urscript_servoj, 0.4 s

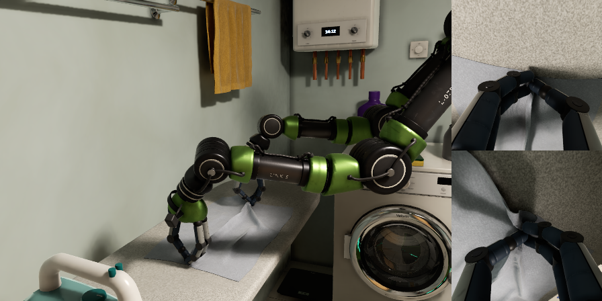R joints -28 37 60 9 -59 166, 665 104 901, -2 -1 -100, -77 -64 2, 0, tips 0 -7 140, 12 3 141, -12 1 145. L joints 28 31 70 18 -67 150, 653 488 900, -3 0 -100, 100 0 -3, 0, tips 0 11 143, 12 1 144, -12 0 145. Torso joints 657. Camera 219 1181 1318, 43 -88 -22, -90 -43 -4
servoj([-0.4850, 0.6435, 1.0524, 0.1533, -1.0272, 2.9057]) # right
rq_move(255) # right
set_thumb([0.000, -0.007, 0.140]) # right
set_index([0.012, 0.003, 0.141]) # right
set_middle([-0.012, 0.001, 0.145]) # right
servoj([0.4830, 0.5445, 1.2237, 0.3162, -1.1702, 2.6232]) # left
rq_move(255) # left
set_thumb([0.000, 0.011, 0.143]) # left
set_index([0.012, 0.001, 0.144]) # left
set_middle([-0.012, 0.000, 0.145]) # left
set_torso([0.657])

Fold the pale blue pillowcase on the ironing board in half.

servoj([-0.4904, 0.6514, 1.0994, 0.1444, -1.0807, 2.9217]) # right
set_thumb([0.000, 0.014, 0.128]) # right
set_index([0.012, -0.008, 0.136]) # right
set_middle([-0.012, -0.023, 0.131]) # right
servoj([0.4781, 0.5485, 1.2790, 0.3056, -1.2267, 2.6478]) # left
set_thumb([0.000, -0.017, 0.126]) # left
set_index([0.012, 0.021, 0.132]) # left
set_middle([-0.012, 0.021, 0.132]) # left
